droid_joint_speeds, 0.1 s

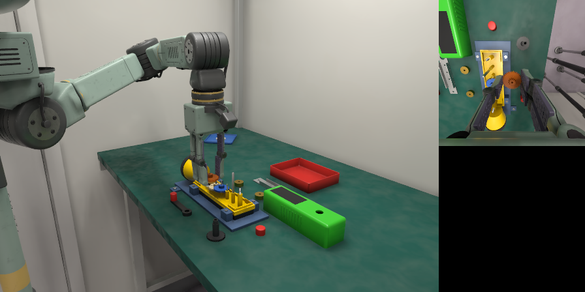R joints -10 106 76 123 69 93 -8, 444 -314 110, 0 0 -100, -95 30 0, 34. Torso joints 600. Base. Camera -29 -739 376, 73 61 -31, 64 -77 -2

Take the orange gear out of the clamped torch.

[0.20, -0.23, 0.37, 0.38, 0.41, -0.24, -0.48, 0.79, 0.011, 0.000, 0.000, 0.00]
